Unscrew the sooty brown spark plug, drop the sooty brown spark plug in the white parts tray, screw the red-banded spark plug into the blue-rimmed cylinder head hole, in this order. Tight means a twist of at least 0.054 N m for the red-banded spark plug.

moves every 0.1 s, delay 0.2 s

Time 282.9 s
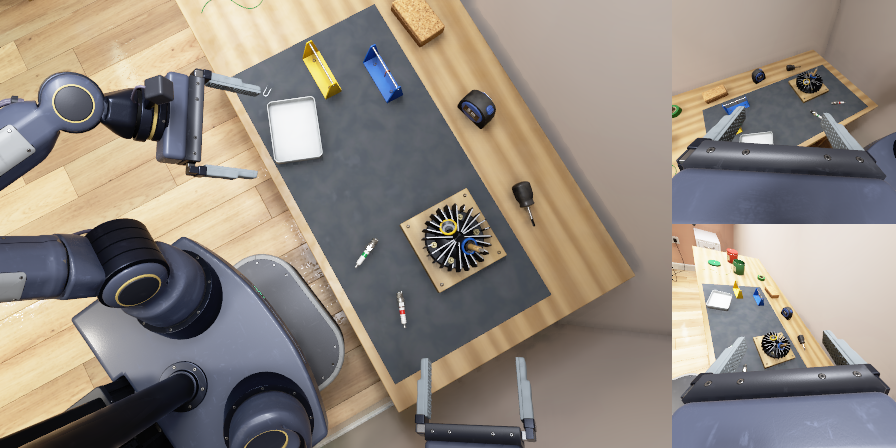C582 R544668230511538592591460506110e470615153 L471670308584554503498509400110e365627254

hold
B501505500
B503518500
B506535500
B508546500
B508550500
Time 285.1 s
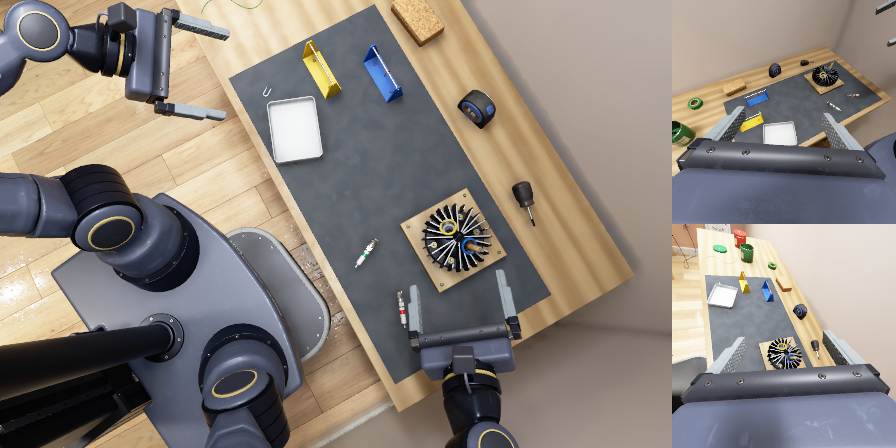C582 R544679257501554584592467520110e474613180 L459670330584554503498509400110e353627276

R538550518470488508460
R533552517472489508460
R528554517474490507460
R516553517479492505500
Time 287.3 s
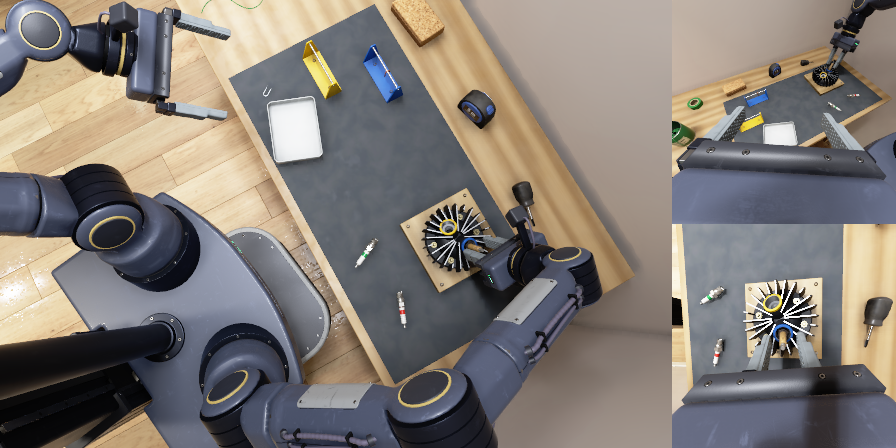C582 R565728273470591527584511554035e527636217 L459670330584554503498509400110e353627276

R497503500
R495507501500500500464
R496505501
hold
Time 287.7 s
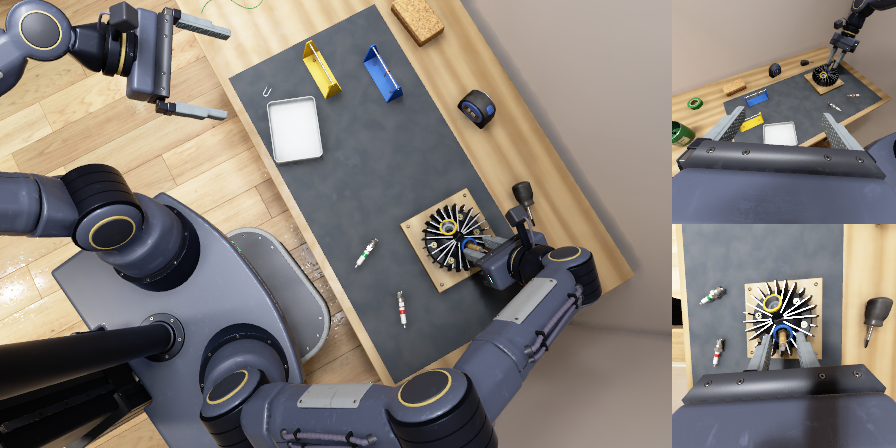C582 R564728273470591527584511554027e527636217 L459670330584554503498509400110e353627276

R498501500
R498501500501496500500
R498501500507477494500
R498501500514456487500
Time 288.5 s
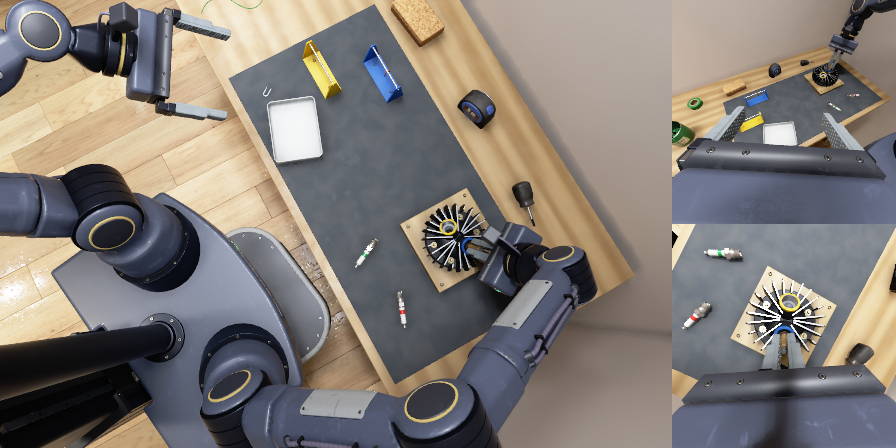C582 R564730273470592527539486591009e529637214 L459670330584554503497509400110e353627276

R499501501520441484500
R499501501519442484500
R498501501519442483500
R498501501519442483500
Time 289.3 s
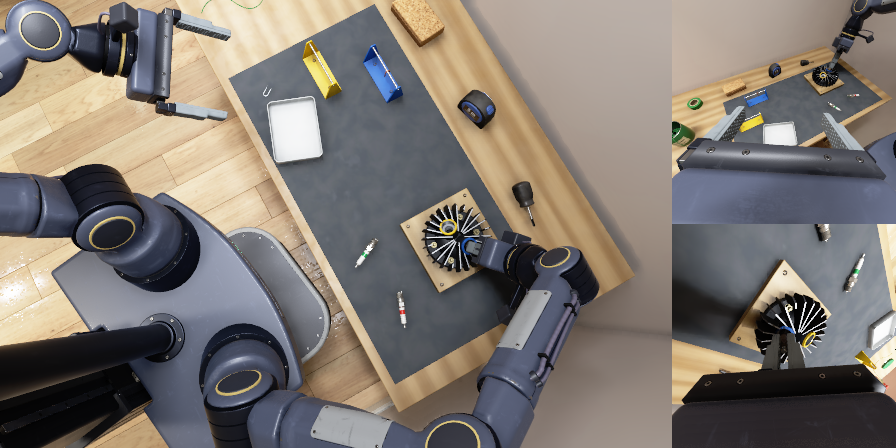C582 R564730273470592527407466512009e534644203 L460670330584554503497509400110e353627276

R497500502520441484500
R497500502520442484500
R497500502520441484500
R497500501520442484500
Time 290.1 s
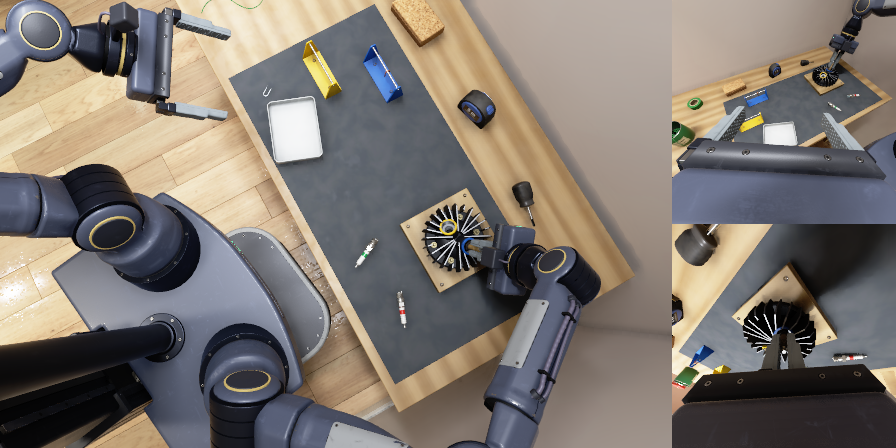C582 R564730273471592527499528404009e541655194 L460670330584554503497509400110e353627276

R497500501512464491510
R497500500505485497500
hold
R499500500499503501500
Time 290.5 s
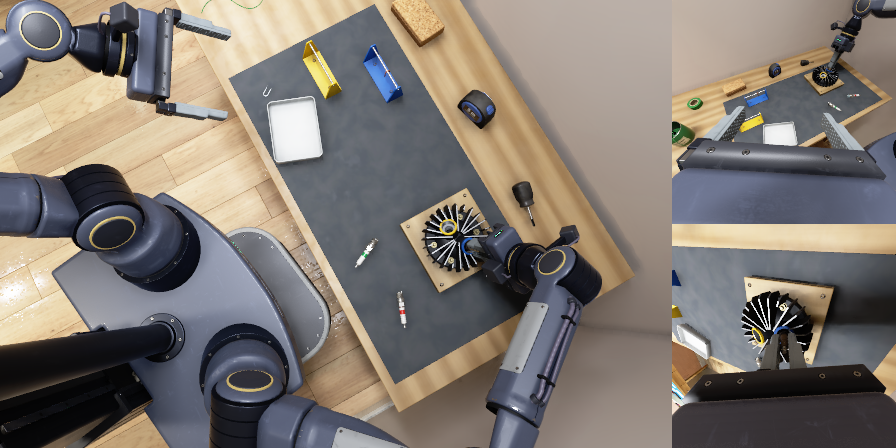C582 R564729274470591527558540429019e543661191 L460670330584554503497509400110e353627276

R499500500492523507500e499497502
R499499499485544513500
R499499499481556516500
R499498500481558517500
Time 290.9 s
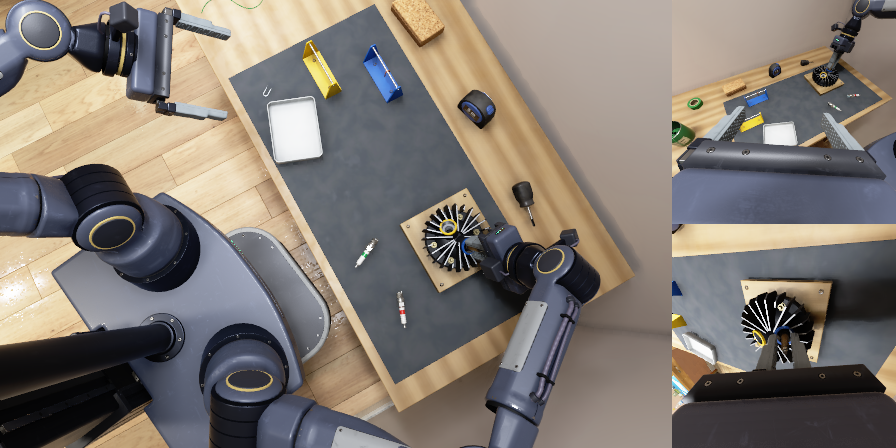C582 R563730274469591527541538417019e543661192 L459670330584554503498509400110e353627276

R499499500481558517500
R500499499481558517500
R499499499481557517500
R499499500480557517500
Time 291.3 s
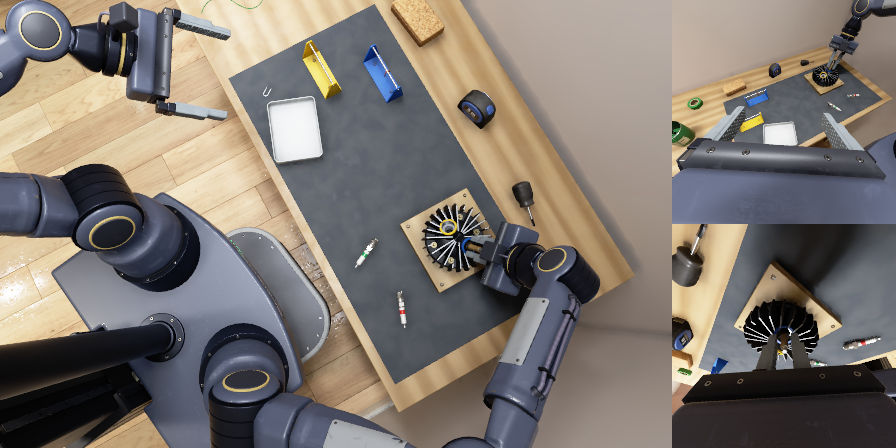C582 R563730274470591527458513410019e540654195 L459670330584554503498509400110e353627276

R499499500480557517500
R499499500481557517500
R499499499481558517500e494490510
R499499499480558517500
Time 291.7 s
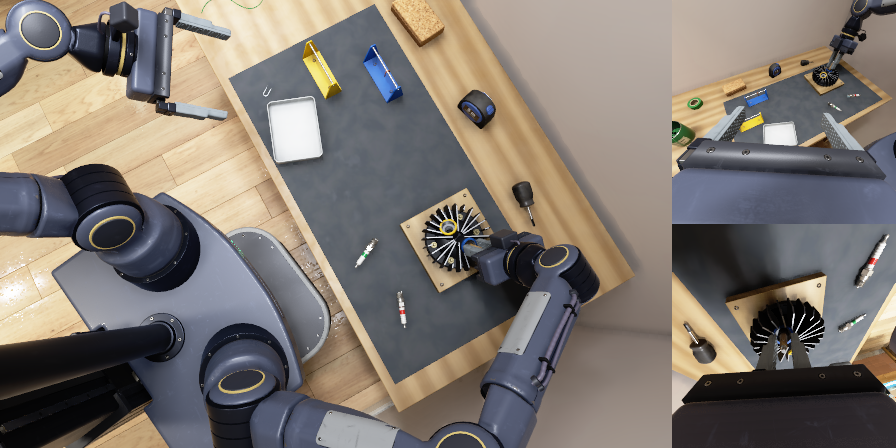C582 R564730274470591527407478470019e537648200 L460670330584554503498509400110e353627276

R499499499480558517500
R499499500480559517500
R499499499481558517500
R500499500481557517500
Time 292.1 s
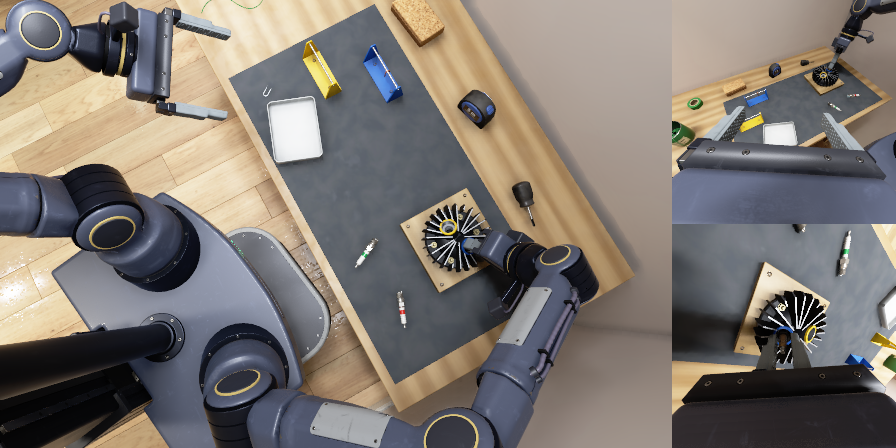C582 R563730273469591527426460554019e534643205 L460670330584554503498509400110e353627276

R500499499481557517500
R499499500481558517500
R499499499481558517500
R499499500480558517500
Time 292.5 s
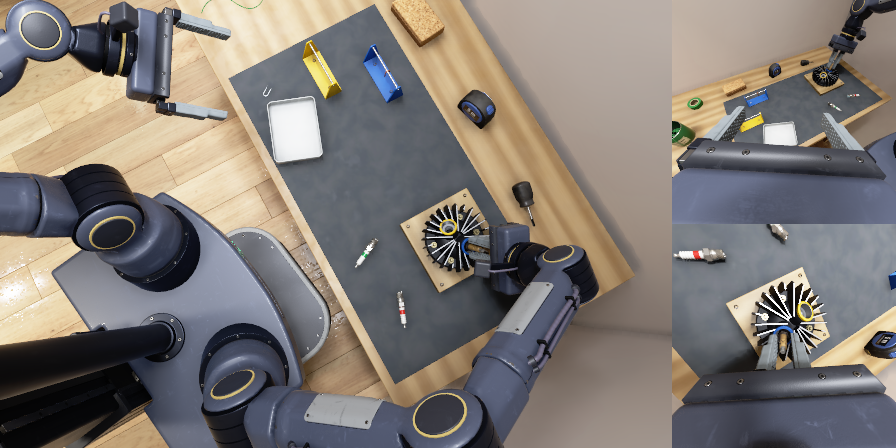C582 R564730273469591527501472596019e531640211 L460670330584554503498509400110e353627276

R499499500480558517500e494495512
R499499500481557517500
R499500498481557517500
R499499499480559517500
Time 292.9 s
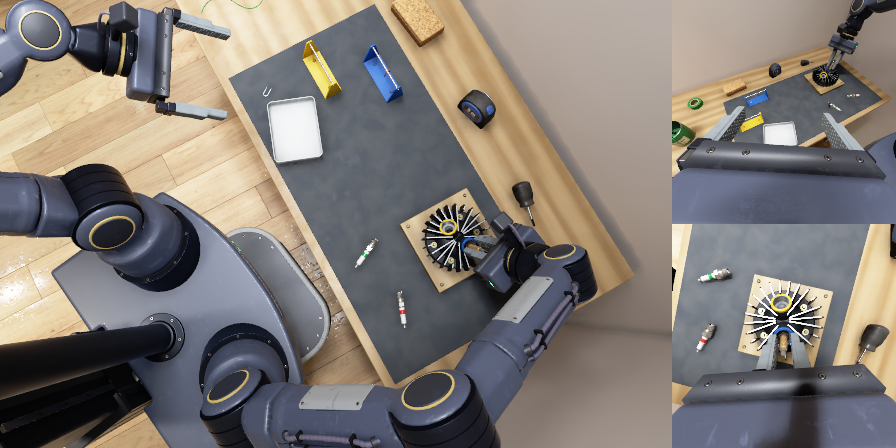C582 R563730274469591527575505566019e528637216 L459670330584554503498509400110e353627276

R499499500481557516500
R499499500481557516500
R499500499480558517500
R500500499482554516481
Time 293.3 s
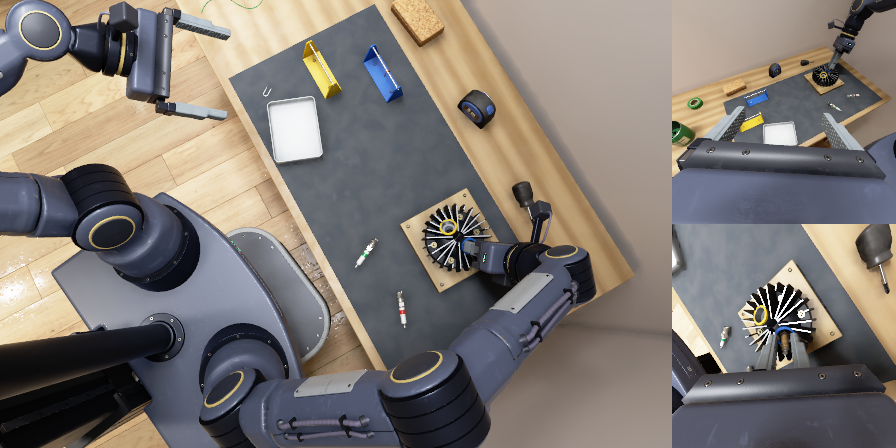C582 R563730274470591527593535487019e525635222 L459670330584554503498509400110e353627276

R500499500489535510500
R499499499495515504500
R499499499
hold
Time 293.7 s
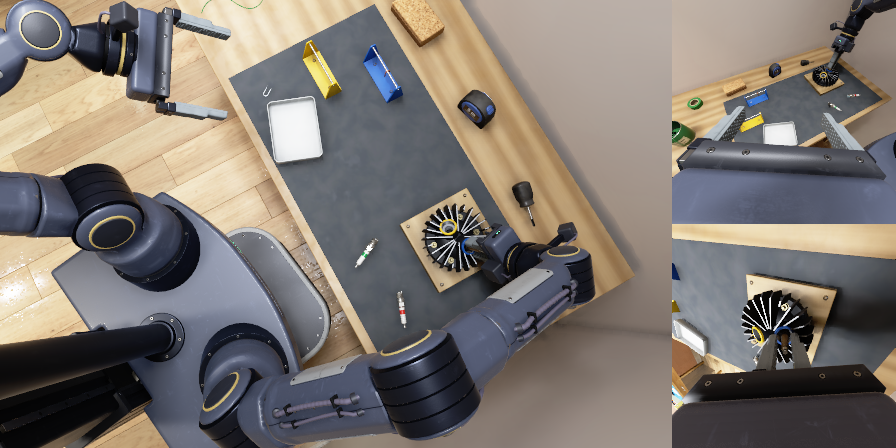C582 R563730274470591527558541430019e523634228 L459670330584554503498509400110e353627276

hold
hold
hold
R498499500508477493500
R498499500516454487500
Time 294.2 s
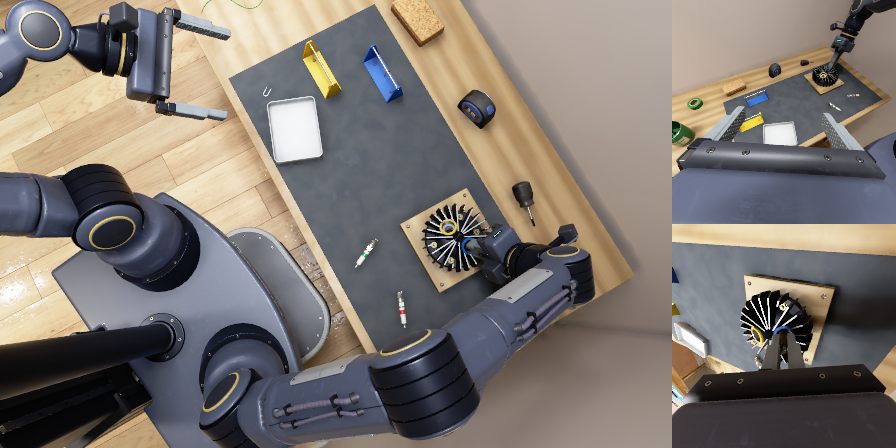C582 R564730273470591527558540429009e522634228 L459670330584554503497509400110e353627276

R498499500520441483500
R498499500520441483500
R498499500520441483500
R498499500520441484500
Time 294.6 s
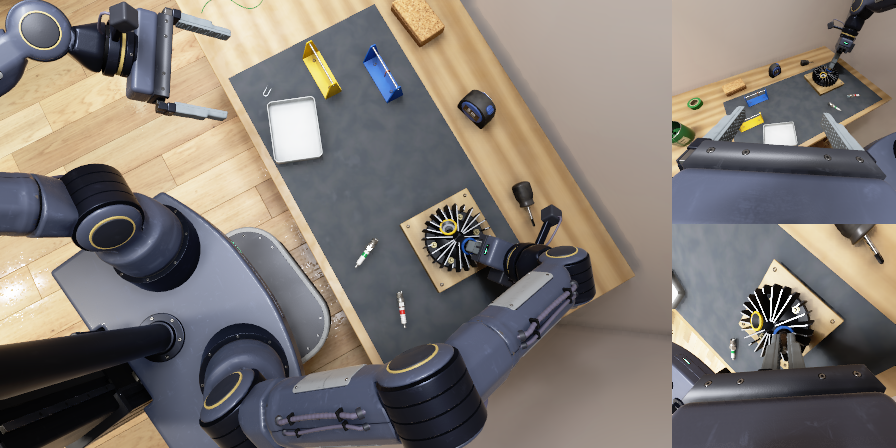C582 R564730273470592527593535484009e524635224 L459670330584554503497509400110e353627276

R498499500520440484500
R498499500520441484500e510507483
R498499500520441484500
R498499500519442484500
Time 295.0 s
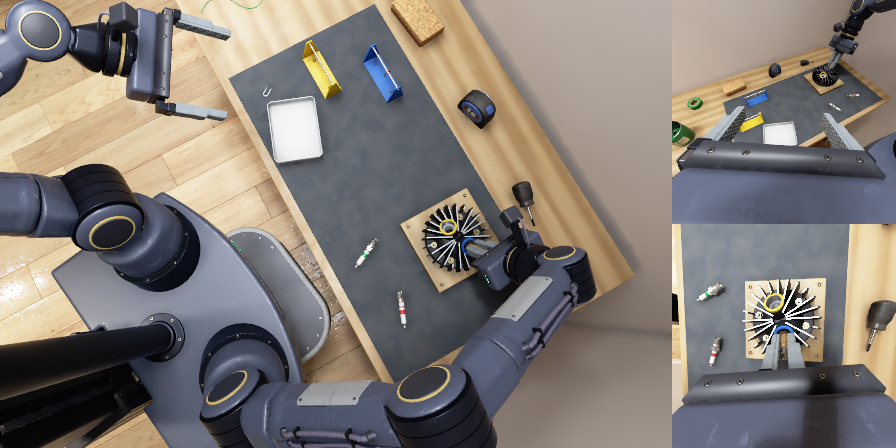C582 R564730273470592527576505565009e527636218 L459670330584554503497509400110e353627276

R498499500519443485500
R498499500519442485500
R498499500519441484500
R498499500519442484500
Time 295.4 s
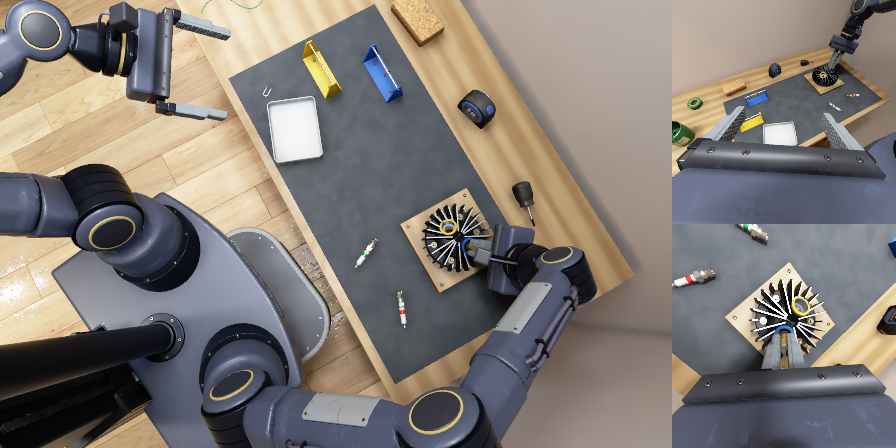C582 R564730273471592527502472596009e530638212 L459670330584554503497509400110e353627276

R498499500519442484500
R498499500519442484500e510513486
R498499500518442484500
R498499500519441483500
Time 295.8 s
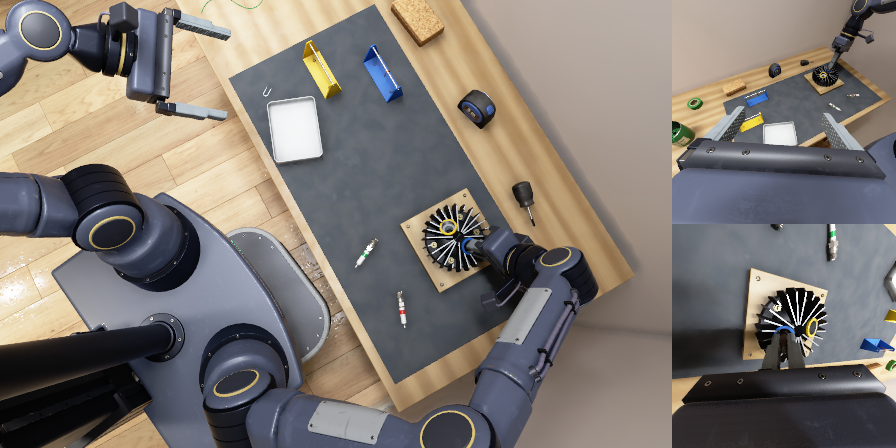C582 R564730273471591528433460563009e533641206 L460670330584554503497509400110e353627276

R498499500519442484500
R498499500519442484500
R498499500519442484500
R498499500519442484500
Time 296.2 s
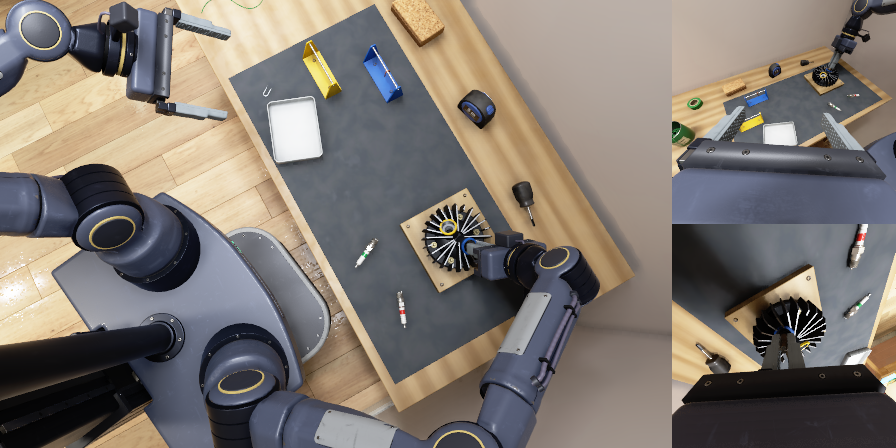C582 R564730273470591527407478472009e536646201 L459670330584554503497509400110e353627276

R498499500519442484500
R498499500519442484500e509519489
R498499500519442484500
R498499500519442484500
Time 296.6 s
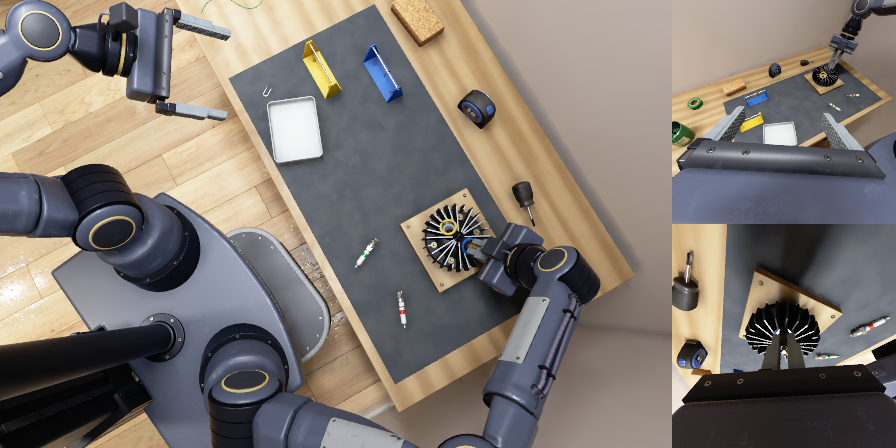C582 R564730273470592527448508415009e539651196 L459670330584554503497509400110e353627276

R498499500520441484500
R498499500518445485515
R498499500511464491510
R498499500505485497500
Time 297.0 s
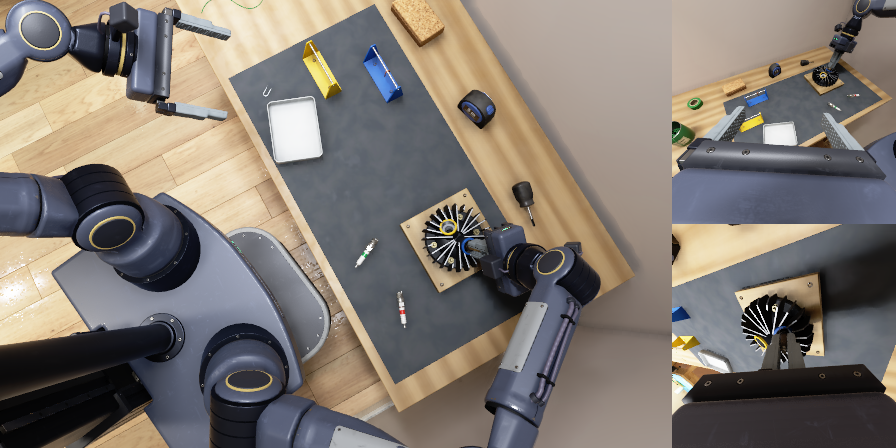C582 R564730273471591528540538416009e542659192 L460670330584554503497509400110e353627276

hold
R499500500499504502500
R499499500492523507500
R499499500485544513500
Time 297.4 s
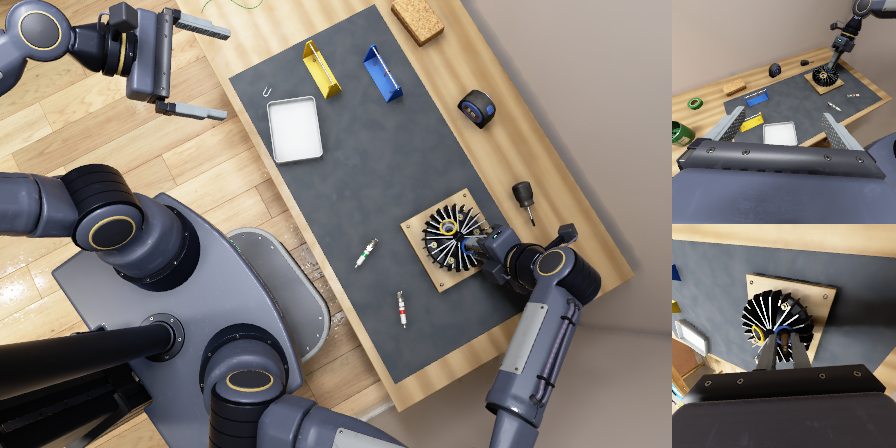C582 R564729273469591528559541430019e543662191 L459670330584554503498509400110e353627276

R499499499481555516500
R500499499480558517500e494485508
R499499500480558517500
R499499500481557517500
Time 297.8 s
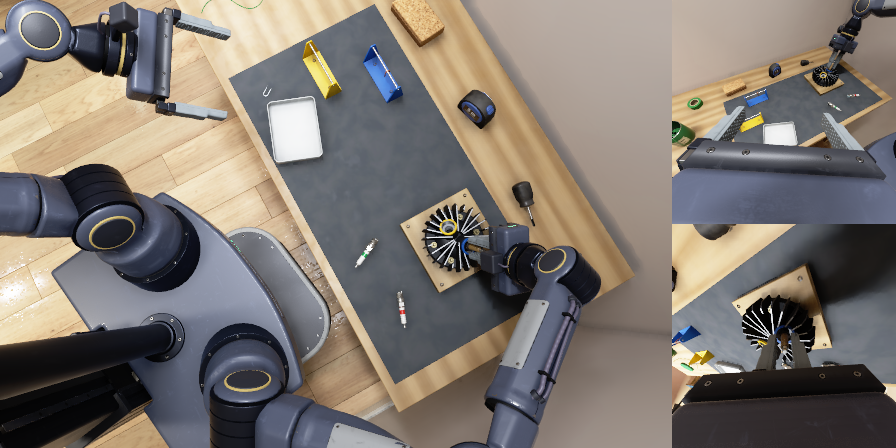C582 R563730273469591527499528404019e541657193 L459670330584554503498509400110e353627276

R499499499480558517500
R500499499480558517500
R499499500481557517500
R499499499481558517500
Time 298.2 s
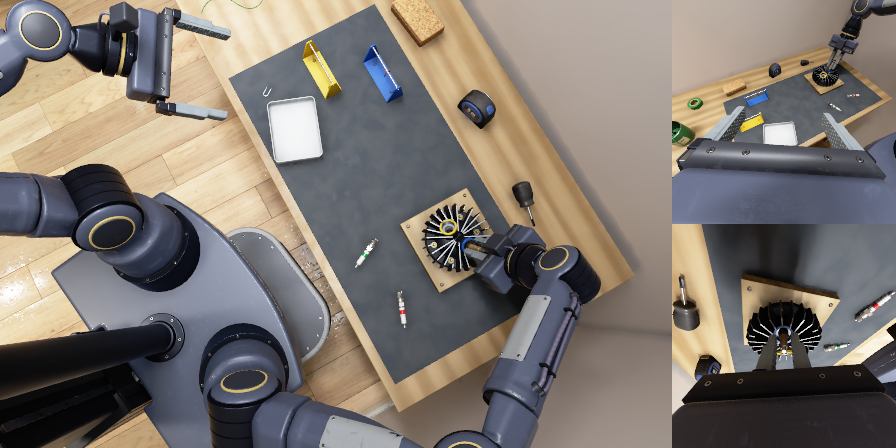C582 R564730273469591527426495433019e539651197 L459670330584554503498509400110e353627276

R499499499481557517500
R499499499480559517500
R499499500480557517500e494491511
R499499500480557517500
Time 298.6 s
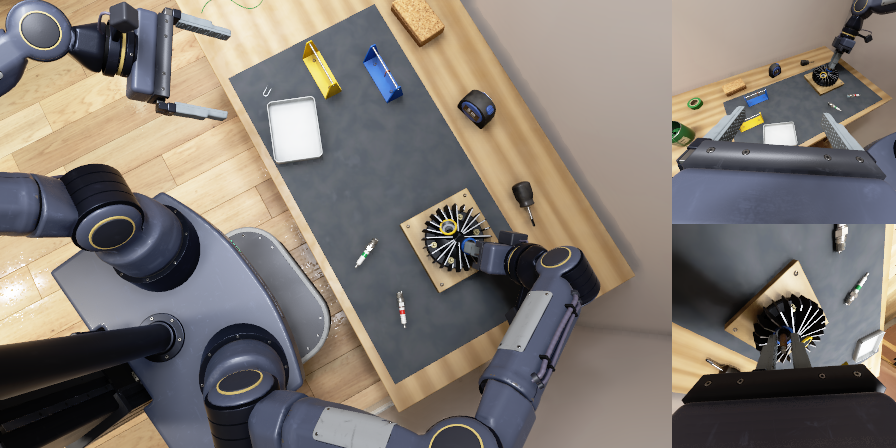C582 R564729273469591528407465513019e535645202 L459670330584554503498509400110e353627276

R500499500481557517500
R499499499481558517500
R499499499481558517500
R499499499480558517500
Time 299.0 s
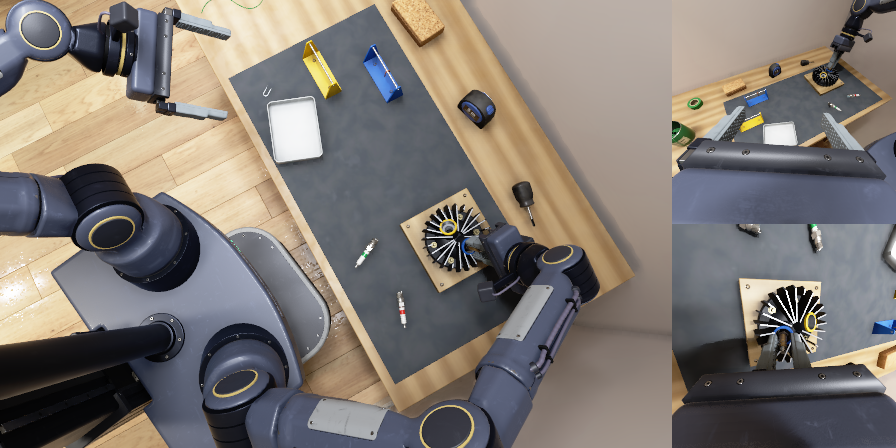C582 R564730273469591527459462583019e533641207 L460670330584554503498509400110e353627276

R499499500480558517500
R499499500480558517500
R499499500481558517500
R499499499481557517500
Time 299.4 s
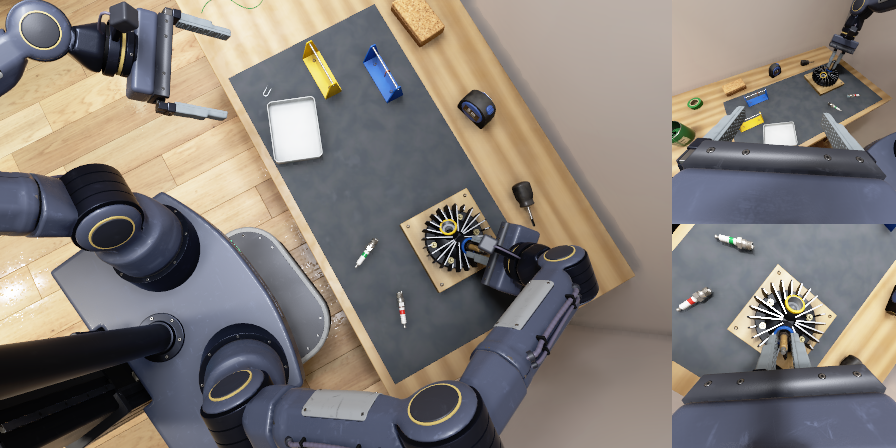C582 R564729273469591527542488590019e530638213 L459670330584554503498509400110e353627276

R499499499481558517500
R499499499480559517500
R500499500480559517500e493497513
R499500500480558517500
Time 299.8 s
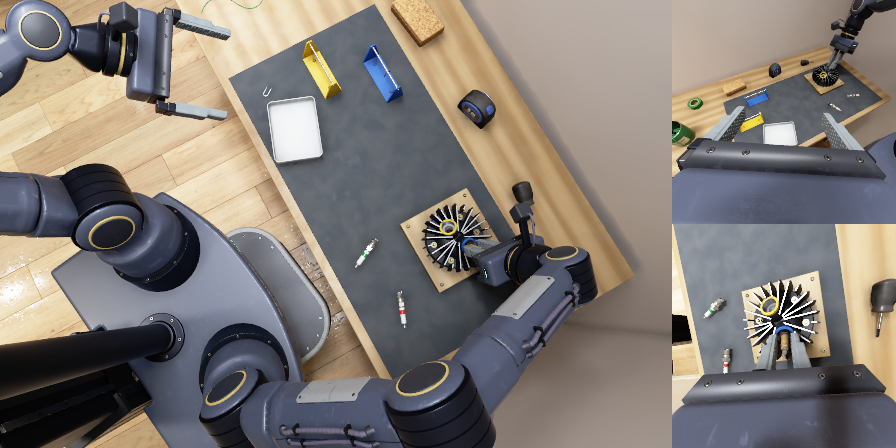C582 R564729273469591527590519540019e527636219 L459670330584554503498509400110e353627276

R499500500481558517500
R499499499482554516481
R499499499488534510500
hold
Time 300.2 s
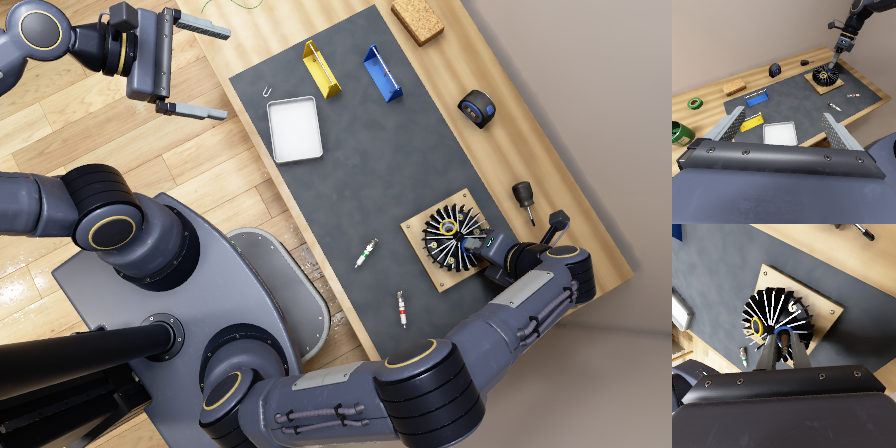C582 R564730274469591527573541446019e524635225 L459670330584554503498509400110e353627276

R500499500499502500500
R500499499
hold
R499498500501500500500
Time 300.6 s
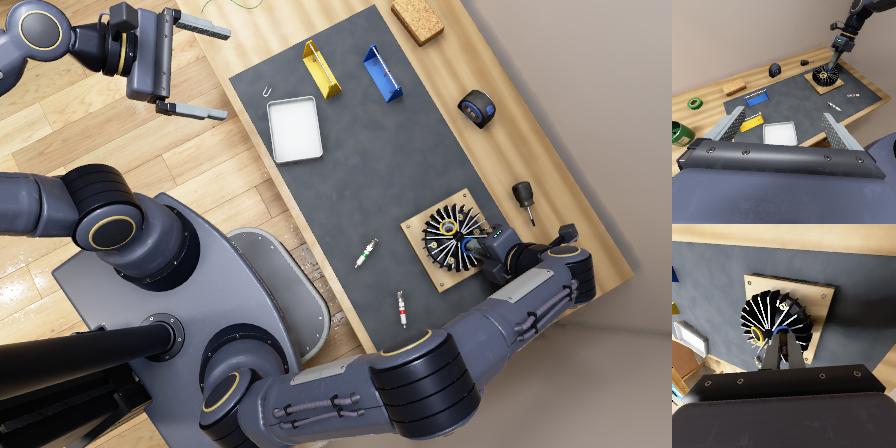C582 R564730273469591526558540429009e522634228 L460670330584554503497509400110e353627276

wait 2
R499498500508477493500
R499498500516454487500
R499498500520443483500
R499498500520443483500
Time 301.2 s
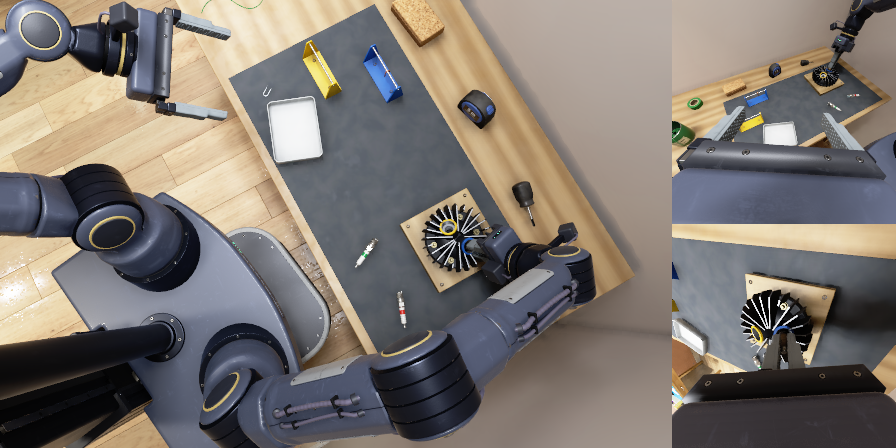C582 R564730273469591527567540437009e523634227 L459670330584554503497509400110e353627276

R499498501520442483500
R498498501520443484500
R498498501520442484500
R498498500520441484500
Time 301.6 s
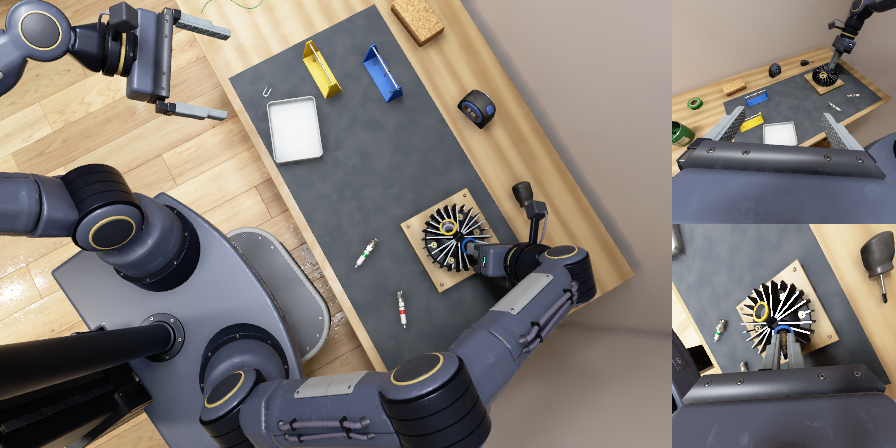C582 R564730273470592526595526518009e525635221 L459670330584554503497509400110e353627276

R498498500520442485500e510508482
R498498500520442485500
R498498500519441485500
R498498500519442485500
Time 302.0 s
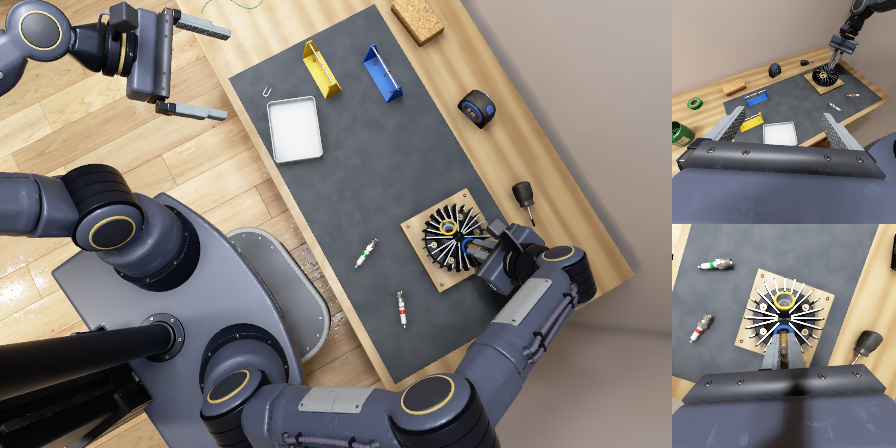C582 R564730273471592527553492585009e528637214 L459670330584554503497509400110e353627276

R498498500519441484500
R498498500519441484500
R498498500519441484500
R498498500519441484500
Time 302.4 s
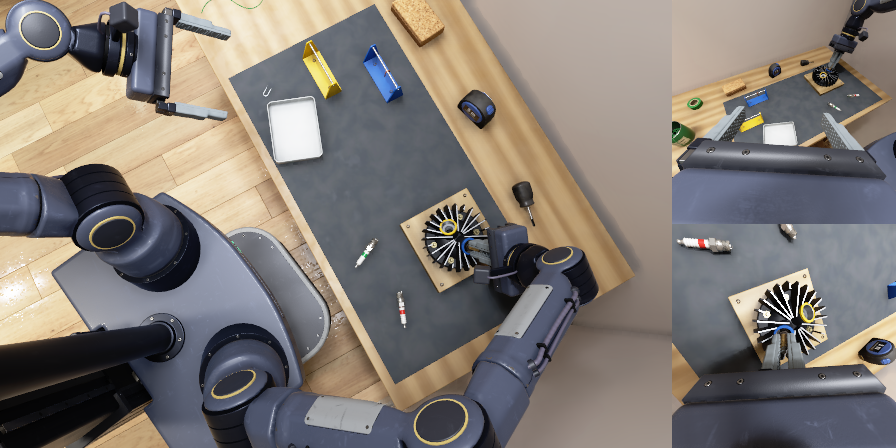C582 R564730273471592527471464589009e531640209 L460670330584554503497509400110e353627276

R498498500519442484500
R498498500519442484500e510514487
R498499500519442484500
R498499500519441483500
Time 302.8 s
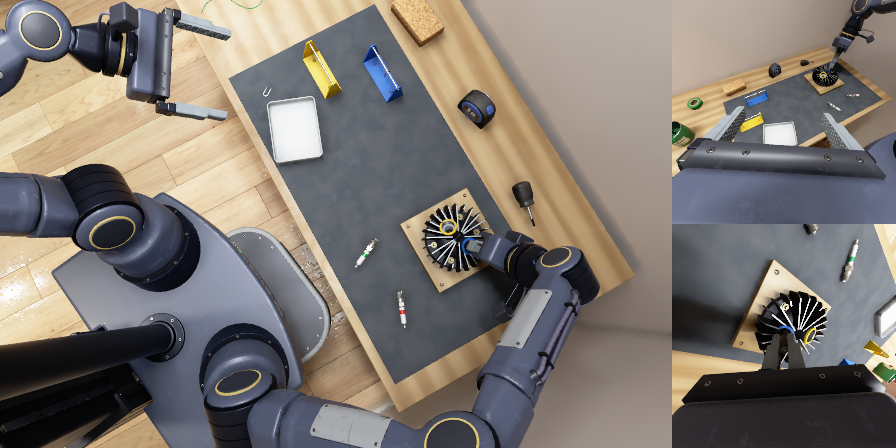C582 R564729273470591527415462535009e534644203 L460670330584554503497509400110e353627276

R498499500519442483500
R498499500519443484500
R498499500519442484500
R498499500519442484500
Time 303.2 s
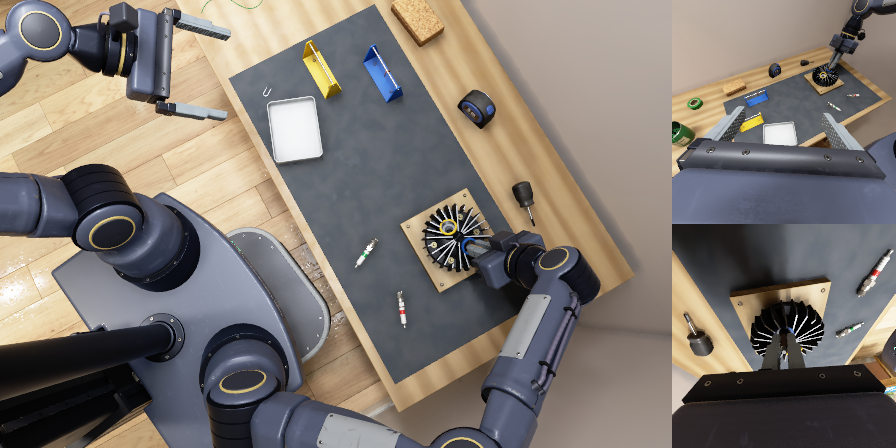C582 R564729273470592527419491443009e538649198 L460670330584554503498509400110e353627276

R498499500519442484500
R498499500519441484500e509521490
R498499500519441484500
R498499500518446485514
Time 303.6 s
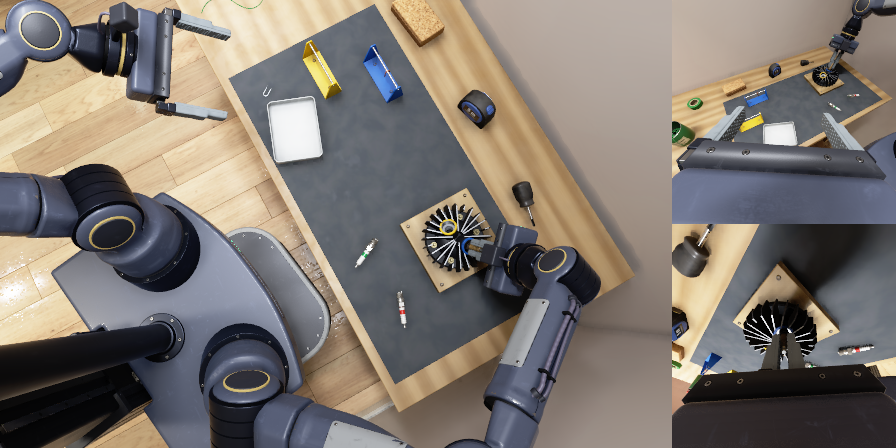C582 R564729273471592527487525404009e540654194 L459670330584554503497509400110e353627276

R498499500511465491510
R498499500505485497500
hold
hold
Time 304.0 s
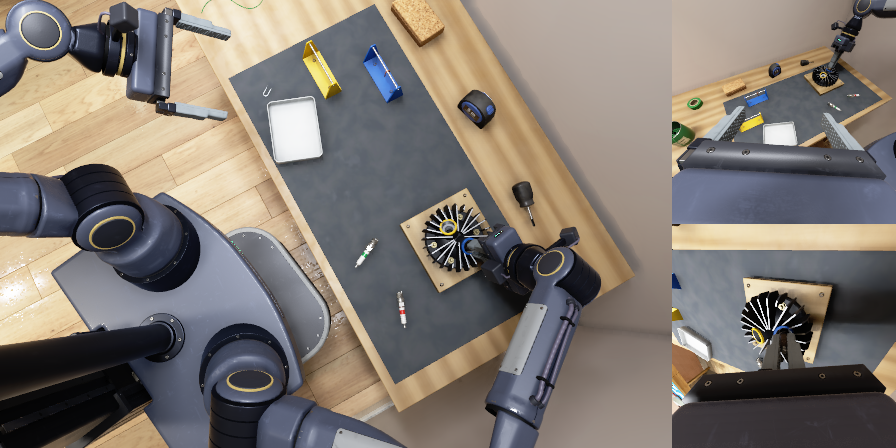C582 R564729273471592527557540428009e543661191 L460670330584554503497509400110e353627276

hold
R499499500498504501500
R499499500492522507500
R499499500485543513500
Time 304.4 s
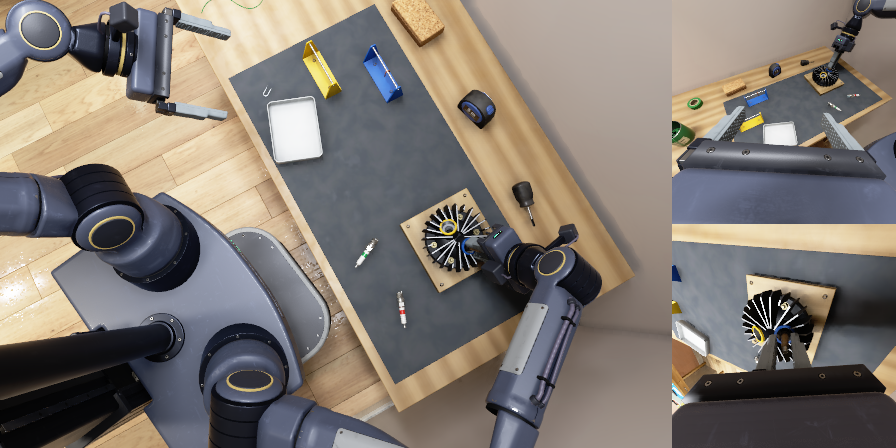C582 R564729273470591528559541430019e543662191 L459670330584554503498509400110e353627276

R500499499481555516500
R499499499481557516500
R499499499481559517500
R499499500481558517500e494487509
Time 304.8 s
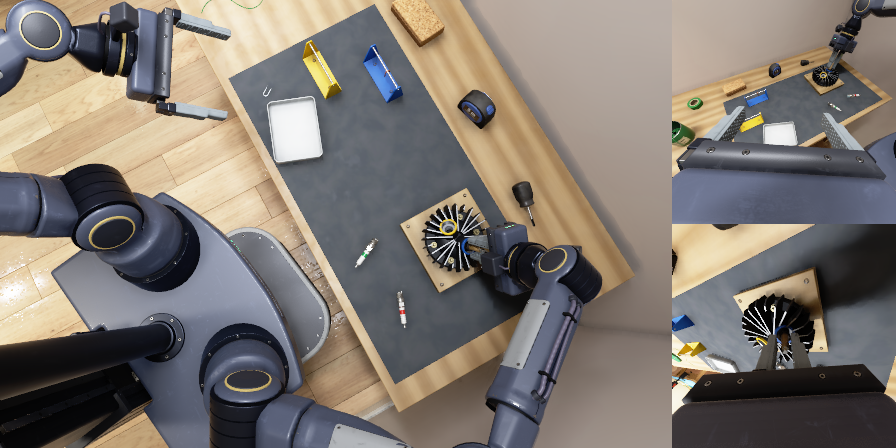C582 R564729273469591527522534409019e542657193 L460670330584554503498509400110e353627276

R500499500480557517500
R499499500480558517500
R499499499480558517500
R499499499480559517500
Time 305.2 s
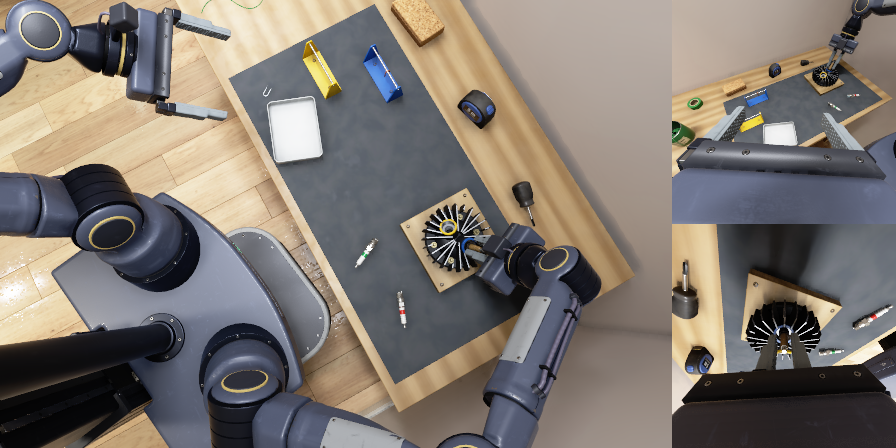C582 R564729273469591527433499426019e539651197 L459670330584554503498509400110e353627276

R500499499481558517500
R499498499481558517500
R499499499481557517500
R499499500481557517500
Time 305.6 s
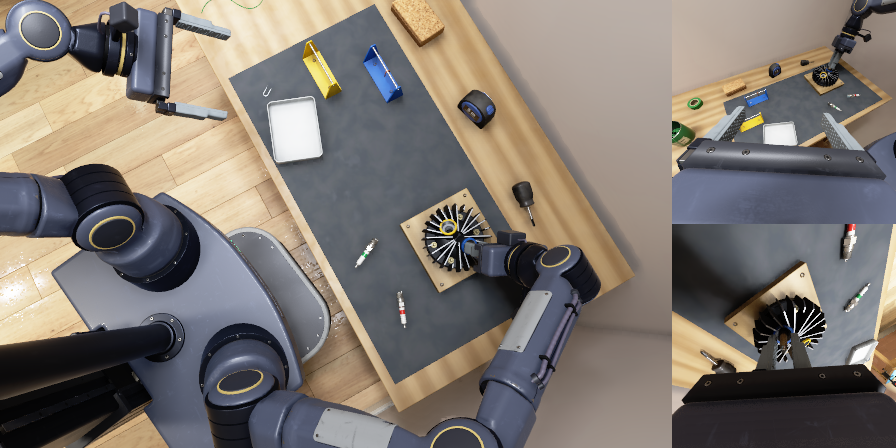C582 R564729273470591527405468503019e535645202 L459670330584554503498509400110e353627276

R499499500481557517500
R499499500481558517500e494493511
R499499499480558517500
R499499499480558517500
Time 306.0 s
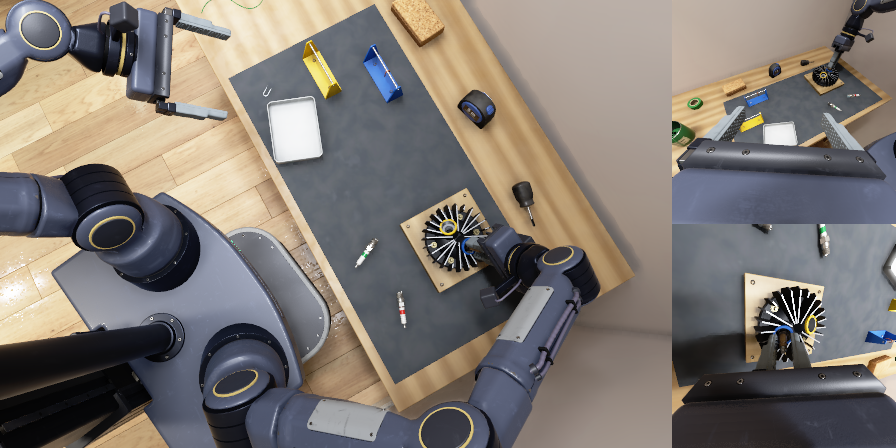C582 R564729273469591527450460577019e532641208 L459670330584554503498509400110e353627276

R499499500481557517500
R499499500481558517500
R500499499481559517500
R499499499481558517500
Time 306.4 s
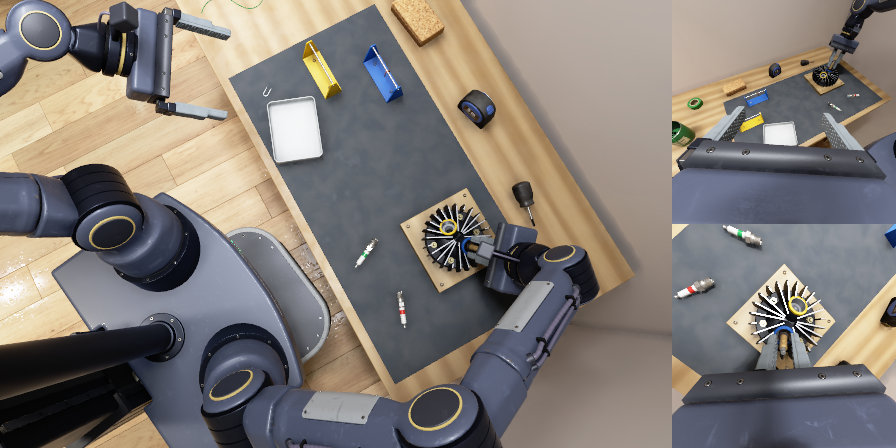C582 R564729273469591527531483593019e530638213 L459670330584554503498509400110e353627276

R499499499481557517500
R499499500480558517500
R500499500480558517500
R499499500481557517500
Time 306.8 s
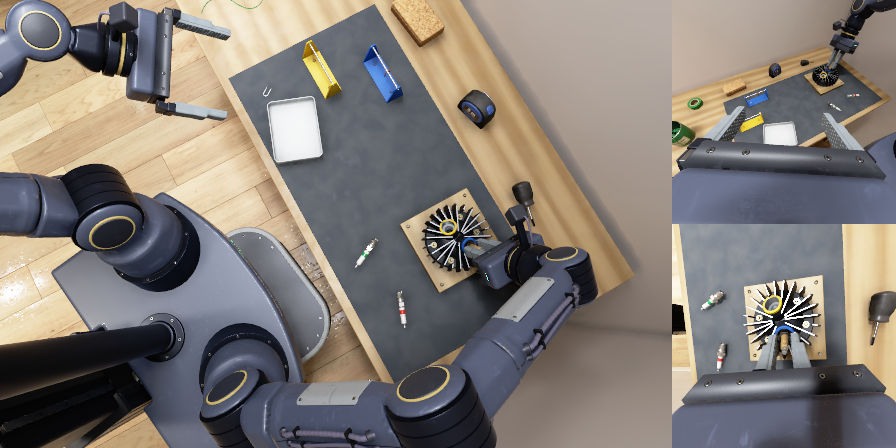C582 R564729273469591527590518539019e526636219 L459670330584554503498509400110e353627276

R499500499481557517500e494498512
R499500499482554516481
R499500499488534510500
R499499500495514504500
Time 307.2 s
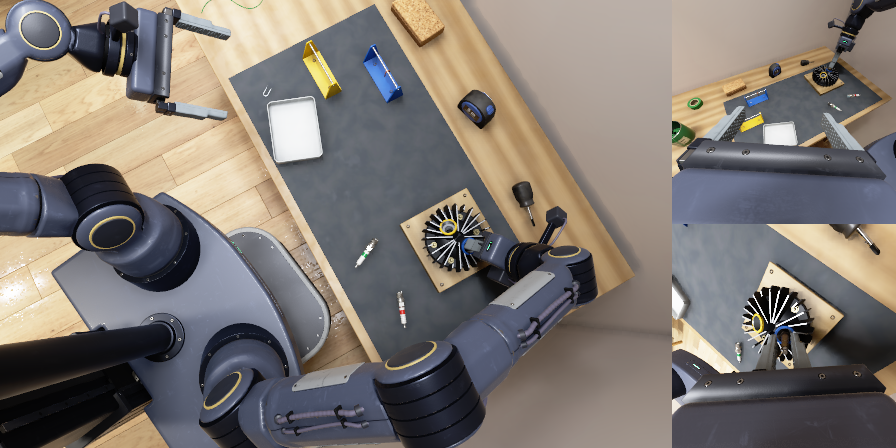C582 R564729273469591527580540455019e524634225 L459670330584554503498509400110e353627276

hold
hold
hold
hold
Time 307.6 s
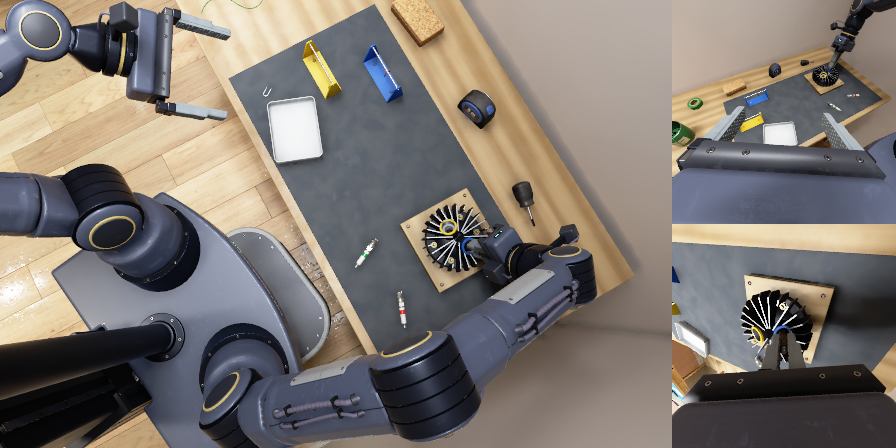C582 R564729273469591527558540429009e523634227 L460670330584554503497509400110e353627276

hold
R499498500508477493500
R499498500516454486500
R499498500520443483500
R499498500520442483500
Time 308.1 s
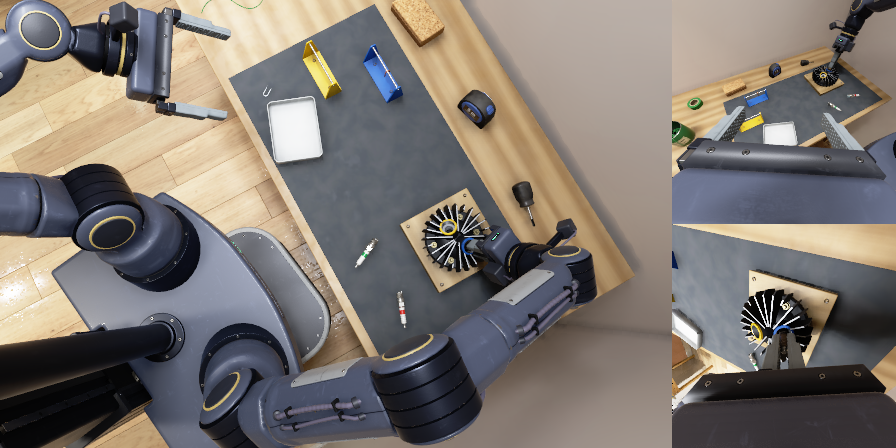C582 R564729273470592527573540445009e523634227 L459670330584554503497509400110e353627276

R499498500520443484500
R498498500520442484500
R498498501520442484500
R498498500520441484500
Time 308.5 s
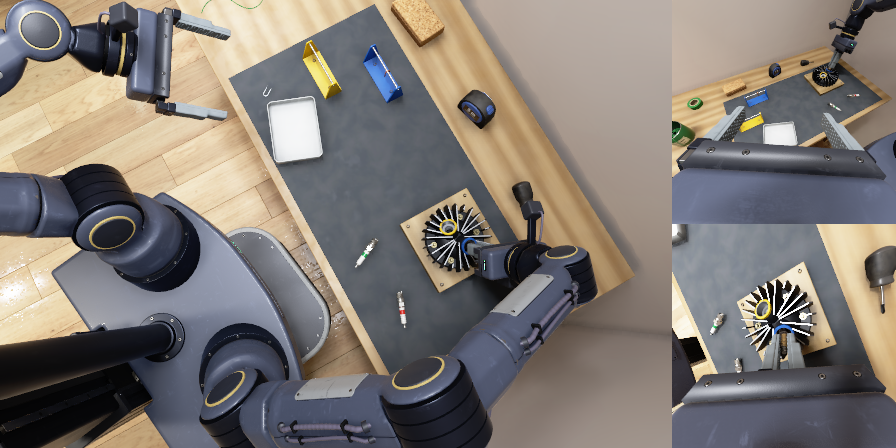C582 R564729273470592527594523527009e525635220 L459670330584554503497509400110e353627276

R498498500519443485500
R498498500520442485500
R498498500519441485500e511510484
R498498500519441484500
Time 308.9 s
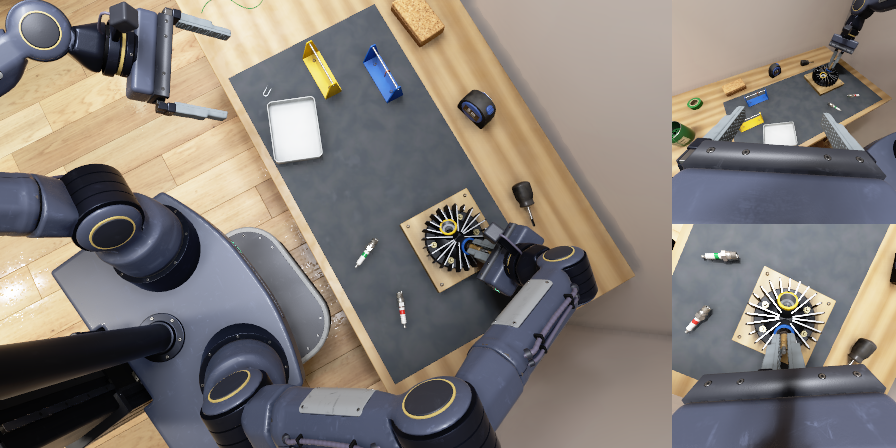C582 R564729273471592527543488589009e528637215 L459670330584554503497509400110e353627276

R498498500519441484500
R498498500519441484500
R498498500519441484500
R498498500519441484500
